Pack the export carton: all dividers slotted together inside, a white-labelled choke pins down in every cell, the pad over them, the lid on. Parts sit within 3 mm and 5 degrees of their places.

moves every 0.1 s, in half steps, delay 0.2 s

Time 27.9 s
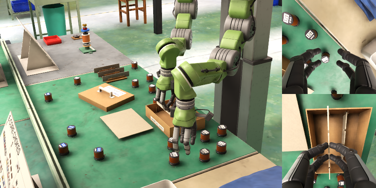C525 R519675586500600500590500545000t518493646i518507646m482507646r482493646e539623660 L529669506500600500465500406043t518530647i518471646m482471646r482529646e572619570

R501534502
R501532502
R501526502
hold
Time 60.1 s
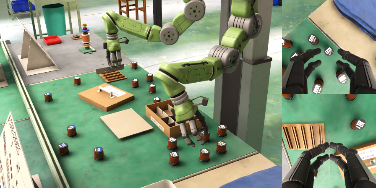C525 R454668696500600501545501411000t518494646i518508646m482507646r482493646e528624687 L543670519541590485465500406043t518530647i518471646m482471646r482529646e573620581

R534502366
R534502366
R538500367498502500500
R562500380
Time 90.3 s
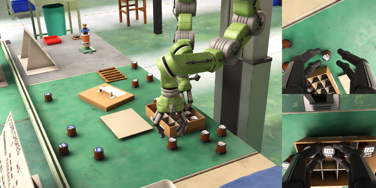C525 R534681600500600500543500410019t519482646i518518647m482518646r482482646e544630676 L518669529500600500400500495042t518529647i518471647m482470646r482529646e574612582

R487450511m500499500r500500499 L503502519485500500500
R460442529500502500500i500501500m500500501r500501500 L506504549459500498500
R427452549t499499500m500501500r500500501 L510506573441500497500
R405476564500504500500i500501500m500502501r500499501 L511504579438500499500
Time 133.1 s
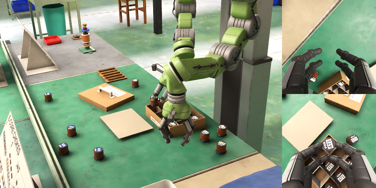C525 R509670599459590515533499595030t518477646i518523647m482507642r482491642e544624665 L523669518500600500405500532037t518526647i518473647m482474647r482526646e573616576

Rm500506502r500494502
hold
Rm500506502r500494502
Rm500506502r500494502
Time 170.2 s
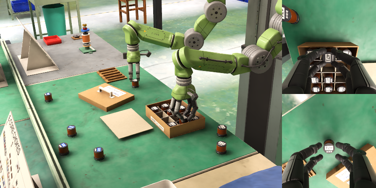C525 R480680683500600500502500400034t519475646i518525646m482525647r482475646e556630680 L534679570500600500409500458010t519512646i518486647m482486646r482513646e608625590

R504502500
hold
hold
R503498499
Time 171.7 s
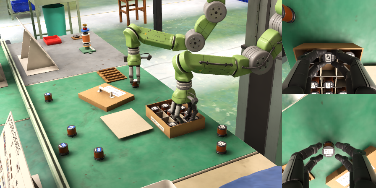C525 R480683683500600500502500400032t519476646i518524646m482524647r482476646e557631679 L534682571499600500409499458011t519512647i518486647m482486646r482514646e609626591

R500494500t500504500i500495500m500494500r500505500 L503496499t500502500i500498500m500498500r500502500
R500482500t499500500m500498499r500501499 L503476499t500502500i500498500m500498500r500502500
R502466501t500505497i500491496m500490495r500509496 L505454493500506500500t500506500i500495500m500495500r500505500
R504442500t500511495i500484493m500483492r500516493 L521440472500526500500t499506499m500495500r500505500
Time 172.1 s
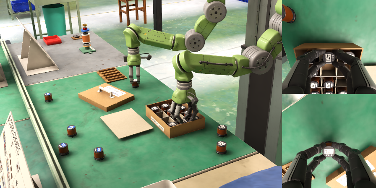C525 R480682683500600500502500400015t519485647i518515647m482516648r482484647e557631679 L534681570500600500409500458016t519515647i518483647m482483647r482516646e609626591

R506426492500498500500t500514494i500481491m500480491r500520492 L540442448500548500500t499504499i500498499m500498500r500502500
R515430456500494500500t500512495r500519492 L557464424500564500500i500499500
R527448418500490500500 L567488411501574498500t500499500
R537472390501486498500 L569500406501578498500
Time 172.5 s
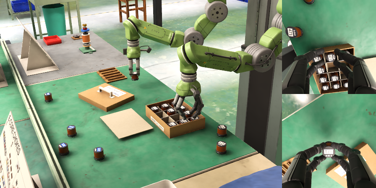C525 R480671682499600500503500400011t519486646i518513646m482513646r482485646e556629679 L539670563499600500402499480025t518521646i518480646m482479647r482520646e610623589

R540488378501484498500 L567502405500578500500
R542498374500484500500 L568502403498578499500
R542500374498484499500 L568502408498574499500
R542500374498482499500 L561500420498560499500i500501500
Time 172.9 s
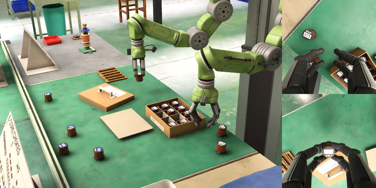C525 R488666659500600501513501401010t519486645i518513646m482513646r482485646e559627675 L553670544499600501406499533024t518520646i518479647m482480646r482520646e616621586

R541498376498480499500 L546500439498540499500
R542498374498480499500 L528500466498520499500r500501500
R541498374498480499500
R541498374497482501500
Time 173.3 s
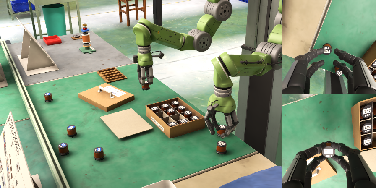C525 R496666633500600501525501403010t519486645i518513646m482513646r482485646e560628669 L564671529500600501425500566024t518520646i518480647m482480646r482519646e619619582

R541498376498484499500
R541500376498484499500
R538500381498486499500
R532508401496488500500
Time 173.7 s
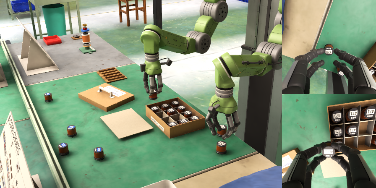C525 R504666607500600501537501407010t519486645i518513646m482513646r482485646e558627660 L564671528500600500425500566023t518520646i518480647m482480646r482520646e619619582

R523510427496492500500
R511508464
R505502489 L501498503
R501498503
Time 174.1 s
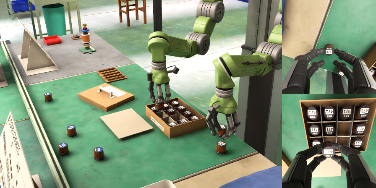C525 R510668588500600500544500410010t519486645i518513646m482513646r482485646e556625649 L564671528500600500425500566023t518520646i518480647m482480646r482520646e619619582

hold
hold
hold
R499500502
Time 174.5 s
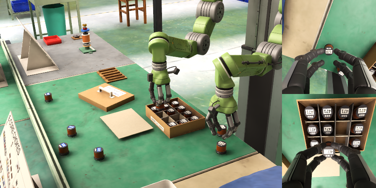C525 R511668588500600499544500410010t519486645i518513646m482513646r482485646e556625648 L564671528500600500425500566023t518520646i518480647m482480646r482520646e619619582

R498500504 L499498502
hold
hold
hold
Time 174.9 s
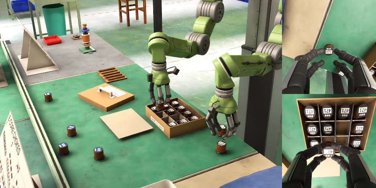C525 R510668588500600499544500410010t519486645i518513646m482513646r482485646e556625648 L564671528500600500425500566023t518520646i518480647m482480646r482520646e619619582

R501522503500498500500 L505518504499502502500t500504500i500496500m500496500r500503500
R503546503500496500500 L507540505t500506500i500494500m500494500r500505500
R503558503500496500500 L505550504m500495500
R504550502500498500500 L501546503
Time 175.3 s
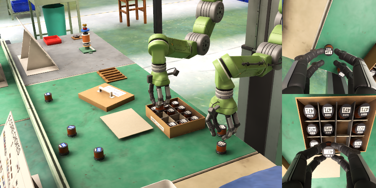C525 R510672588500600500545500411010t519486645i518513646m482513646r482485646e556625648 L565673529500600500426500567027t518521646i518479647m482479647r482521646e619619582

R502536501 L501536503
R501522503 L501524503
R501510503
L502502501
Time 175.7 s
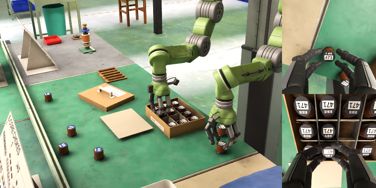C525 R510681588500600500546500411010t519486645i518513646m482513646r482485646e557627650 L565682529500600500426500567035t518526646i518474647m482475647r482525646e620622583

Ri501484493m501483493r501519492
hold
Rt499509496i501488495m501487495r501514494 L501498503t500498500i500503500m500503500r500498500
Rt500503499i500496499m500495499r500505499 Lt500492500i500509500m500508500r500492500
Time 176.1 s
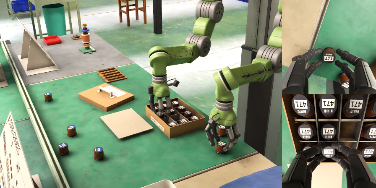C525 R510682589500600500546500411010t519486645i518513646m482513646r482485646e557628650 L565683529499600500426499567035t518526646i518474647m482475647r482525646e620623583

Rt500499500i500501500m500501500r500499500 Lt500489500i500513500m500512500r500489500
Rt500498500i500501500r500499500 Lt500489500i500512500m500511500r500489500
Rt500498500i500501500m500501500r500498500 Lt500498499i500505498m500505499r500496499
Rt500498500i500502500m500502500r500498500 Lt500495498i500509496m500508497r500492497
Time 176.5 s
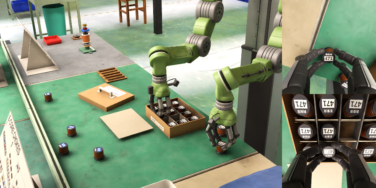C525 R510682588500600500546500411013t519485646i518514646m482515647r482484646e557628650 L565683529499600500426500567018t518517646i518483647m482483647r482518646e620623583

Rt500498500 Lt500492496i500513494m500512494r500488495
Ri500502499m500502499r500498499 Li500511495
Lm500510496
Rt500501500 Lt500493497
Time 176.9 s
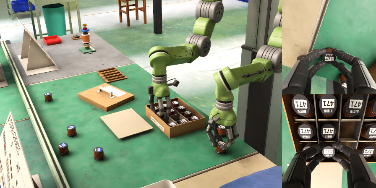C525 R510682588500600500546500411018t519482646i518516646m482516647r482482646e557628650 L565683529500600500426499567013t519515646i518486646m482486646r482515646e620623583

R501496503t500501500 L501494503i500510496
R501476503 L501482503
R497454503500494500500r500501501 L502466501
R477440508500470500500i500501501m500501501 L502444501
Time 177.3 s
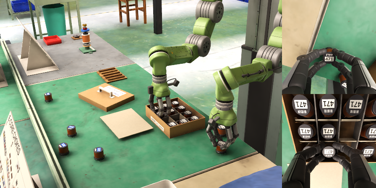C525 R511682589500600500546500411018t519483646i518517645m482517646r482481645e557628650 L565683529499600500426499567013t519515646i518486646m482486645r482515646e620623583

R455442513500444500500t500498501i500502501m500502501r500500501 L495428507i500511496m500510496r500488495
R435462520500428500500 L472430529500506500500t500491497i500513495m500512495r500486494
R423486521500422500500r500499500 L445446557501512498500t500490496i500515494m500514494r500484493
R421498520500418500500t499499500i500501500m500501500 L424470576501518498500t500489495i500516493m500515493
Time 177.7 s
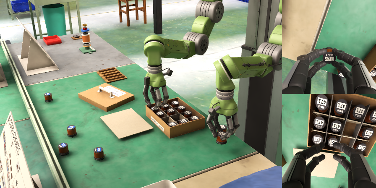C525 R504670590500600500568500426020t519482646i518518646m482519646r482481646e554625648 L564671529499600500426499567012t519515645i518486646m482486645r482515646e620620583

R423500521500418500500t499499500 L413488584500520500500
R425500522499418502500 L413500591500522500500t499490496
R427500523499418502500 L413498591500522500500r500484493
R425500522499420502500 L415498592502522501500
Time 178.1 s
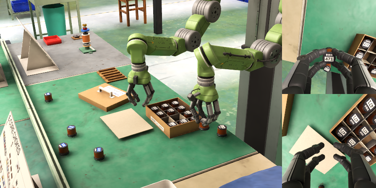C525 R488670594501600500597499475023t518481647i518519646m482520646r482480646e545620646 L548666545500600500435500576011t519514645i518486645m482487645r482514645e614617584

R421500522499422502500 L415498590501522503500
R423500521499432502500 L413500589501522503500
R435498520499448502500 L415500585501518503500
R460498511499470502500 L430506572501514503500
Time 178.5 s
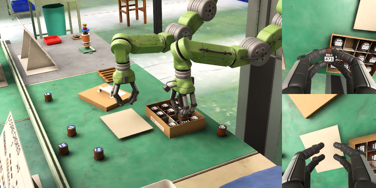C525 R472671598501600500595499531023t518480647i518520646m482520646r482480646e534613645 L530666563500600499448501585012t519514645i518487645m482487645r482514645e604616587

L449510552501510503500
L475508528
hold
L504500500
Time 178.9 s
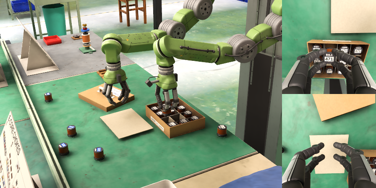C525 R464671600501600500588499548023t518480647i518520646m482520646r482480646e528608644 L516668576501600500456501590011t519514645i518487645m482487645r482514645e593613590

hold
hold
R502498501
L503498499
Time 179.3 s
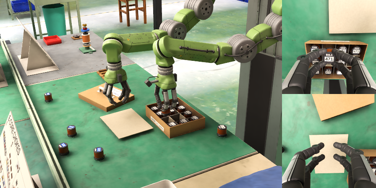C525 R464671600500600500588500548023t518480647i518520646m482520646r482480646e528608644 L516668577500600500456500590011t519514645i518487645m482487645r482514645e592613590

R504496500
R504496500
hold
L503498499
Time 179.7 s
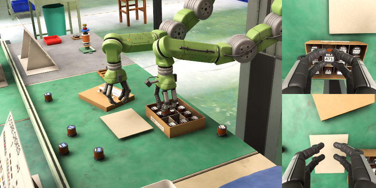C525 R464671600501600500588500548023t518480647i518520646m482520646r482480646e528608644 L516668577500600500456500590011t519514645i518487645m482487645r482514645e592613590

hold
L503510499
L504534500
L504552500i501515494m501515494r501484493
L504554500
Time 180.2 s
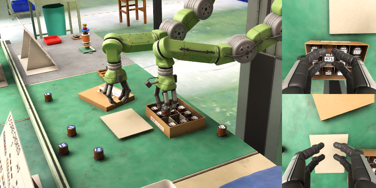C525 R464670600500600500588500548023t518480647i518520646m482520646r482480646e528608644 L516670576500600500456500590011t519514645i518487645m482487645r482514645e592613590

L502542501500500500500
L502530501
L502516501
hold
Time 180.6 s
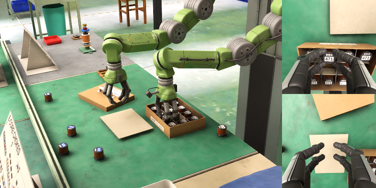C525 R464670600500600500588500548023t518480647i518520646m482520646r482480646e528608644 L516681576500600500456500590012t519514645i518486646m482487645r482514645e593616590

hold
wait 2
Lt500492497i501511496m501511496r501488495
Lt500497499i500504499m500504499r500496499
Lt500501500i500499500m500499500r500501500
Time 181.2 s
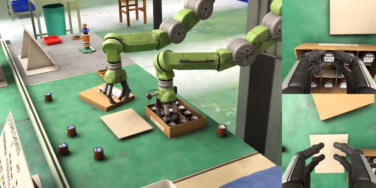C525 R464670600500600500588500548023t518480647i518520646m482520646r482480646e528608644 L516682576500600500456500590012t519514645i518486646m482487645r482514645e593617590

Lt500501500i500499500m500499500r500501500
Lt500502500i500499500m500498500r500502500
Lt500502500i500499500
hold
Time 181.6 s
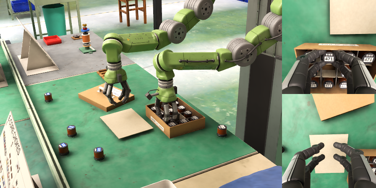C525 R464670600500600500588500548023t518480647i518520646m482520646r482480646e528608644 L516682576500600500456500590015t519516646i518485646m482485646r482516646e593617590

Li500499499m500499499
L504496500m500500499
L504480500
L507462499500498500500
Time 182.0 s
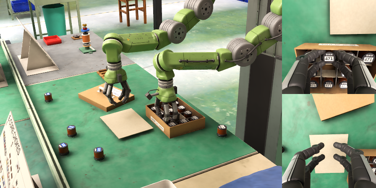C525 R464670600500600500588500548023t518480647i518520646m482520646r482480646e528608644 L516682576500600500456500590018t519517646i518483646m482483646r482517646e593617590

L523442492500482500500m500499500
L546438485500464500500t500501500i500498501m500498501r500501500
L574456475500446500500m500497501r500502500
L597484468501434498500t500502501i500497501r500502501
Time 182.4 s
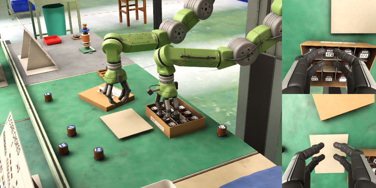C525 R464671600501600500588500548023t518480647i518520646m482520646r482480646e528608644 L518675576500600500452500588018t519518646i518483645m482483645r482517646e594616590

L607500466501428498500m500498501r500502501
L603502464501426498500
L600502465499426497500
L599502467499426497500
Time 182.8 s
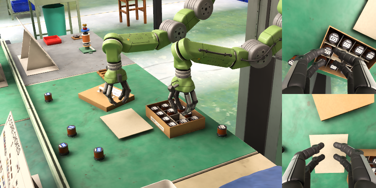C525 R465670600501600500588500548023t518480647i518520646m482520646r482480646e528608644 L535670570499600500420499560023t519519646i518481646m482481646r482519646e609620591

L605504465501426498500
L607504464501430498500
L594504469499446497500
L575502478499462497500
